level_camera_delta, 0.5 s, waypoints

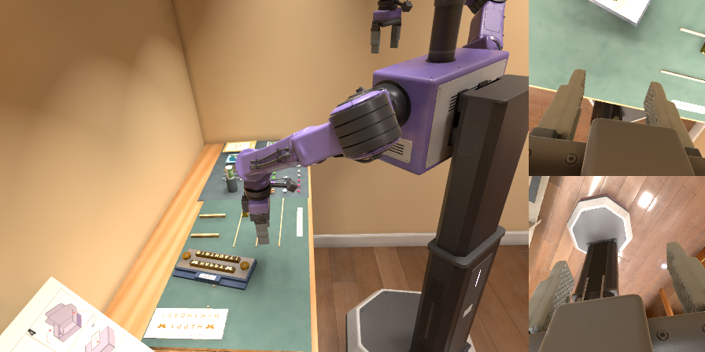R 414 231 1244, 0 100 0, 83 0 55, 94. L -66 575 690, 0 100 0, 3 0 100, 60. Base. Camera 729, -6 50 86, 99 11 0

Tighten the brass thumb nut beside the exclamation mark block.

done
